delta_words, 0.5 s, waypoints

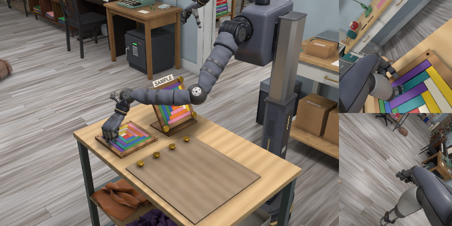R 108 601 1992, 0 100 0, -76 0 65, 96, tips 15 -12 123, 21 106 124, 4 106 125, -13 107 122, -28 104 102. L -284 959 1392, 4 100 -6, 75 0 66, 9, tips 15 -30 124, 16 -62 125, 7 -44 67, -10 -41 60, -22 -40 54. Base. Camera 992, -1 51 86, 100 2 0

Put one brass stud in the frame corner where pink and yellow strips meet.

R right 0 L right 18 up 10 away 16 tipaway 2 ccw 1 tipright 2 open 20t500513500i499485500m500501507r500501505l501501504 B500500500
